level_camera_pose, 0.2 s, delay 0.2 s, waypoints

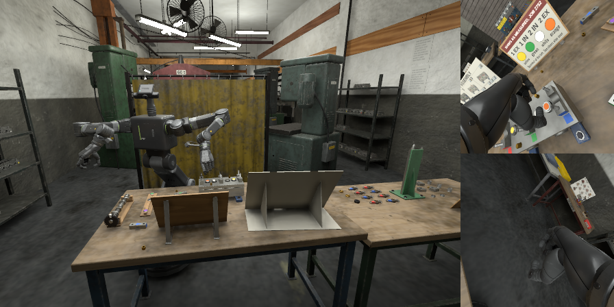R -784 387 1156, -8 99 8, -68 0 -73, 18, tips 17 24 107, 17 70 108, 6 43 74, -10 40 66, -22 39 60. L -146 442 1199, 10 99 1, -11 0 99, 19, tips 17 -23 107, 17 -71 107, 6 -44 74, -10 -40 66, -22 -39 60. Base. Camera 590, 0 26 97, 100 1 0
R304597539492599508432500427018t500500500i500500500m500500500r500500500l500500500 L463611550510599501489500599019t500500500i500500500m500500500r500500500l500500500 B500500500

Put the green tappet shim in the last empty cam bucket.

R304597539492599507432500426018m500500498r500499499l500499499 L453604545511599499504500600020t500501500i500499500m500500499l501500499 B500499500
